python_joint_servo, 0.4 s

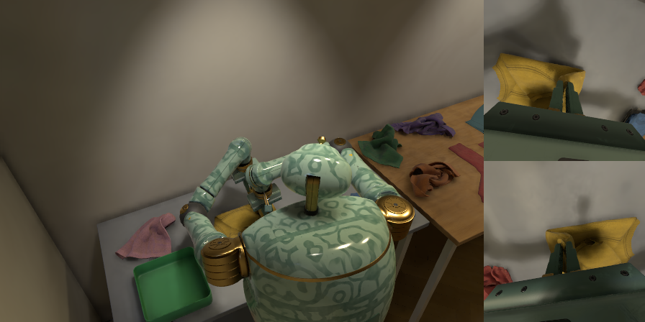R joints 103 4 -92 103 130 -118 131, 399 25 121, 2 -14 -99, -13 98 -14, 9. L joints 77 13 -53 86 116 -138 -61, 553 51 123, 2 -13 -99, 14 -98 14, 7. Torso joints 239. Base. Camera -479 300 1152, 75 -16 -64, -26 -96 -6
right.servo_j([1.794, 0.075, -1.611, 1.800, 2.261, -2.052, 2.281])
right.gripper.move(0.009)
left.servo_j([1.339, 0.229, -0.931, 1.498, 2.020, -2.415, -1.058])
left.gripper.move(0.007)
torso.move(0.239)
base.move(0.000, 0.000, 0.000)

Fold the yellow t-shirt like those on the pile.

right.servo_j([1.794, 0.081, -1.610, 1.804, 2.260, -2.051, 2.280])
right.gripper.move(0.008)
left.servo_j([1.340, 0.225, -0.932, 1.494, 2.019, -2.415, -1.058])
left.gripper.move(0.006)
base.move(-0.006, 0.053, 0.000)
